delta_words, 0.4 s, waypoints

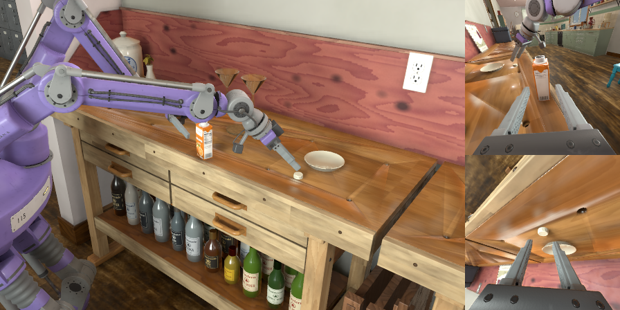R 175 542 1035, 66 74 12, -19 0 98, 42. L -111 530 1209, 54 26 -80, -83 0 -56, 54. Camera 1473, 0 45 89, 100 -1 0

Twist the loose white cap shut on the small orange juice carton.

R right 14 down 26 away 3 L right 28 down 12 near 40 cw 1 close 4
